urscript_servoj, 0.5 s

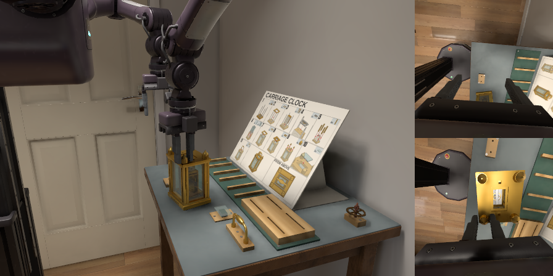R joints 96 18 -116 117 -65 -5 81, 336 -43 150, 0 0 -100, 96 27 0, 24. L joints 113 62 -122 136 -75 0 71, 331 230 222, 0 0 -100, 100 1 0, 91. Torso joints 880. Base. Camera 168 -739 411, 30 91 -28, 95 -32 0
servoj([1.6803, 0.3205, -2.0285, 2.0475, -1.1430, -0.0950, 1.4123]) # right
rq_move(199) # right
servoj([1.9743, 1.0862, -2.1228, 2.3689, -1.3053, -0.0068, 1.2397]) # left
rq_move(43) # left
set_torso([0.880])
set_base([0.000, 0.000, 0.0000])

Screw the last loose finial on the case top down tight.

servoj([1.8131, 0.2502, -2.1667, 2.0659, -0.9862, -0.0296, 0.2823]) # right
servoj([1.9719, 1.0862, -2.1244, 2.3679, -1.3030, -0.0098, 1.2385]) # left
set_torso([0.881])
set_base([0.000, 0.000, 0.0001])
